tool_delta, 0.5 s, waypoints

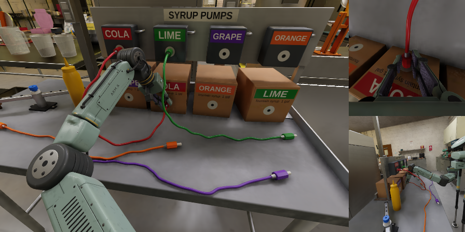R -40 356 609, 41 86 32, -91 39 13, 24. Camera 432, 0 57 82, 100 0 0

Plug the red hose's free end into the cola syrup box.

R502500499500501500511
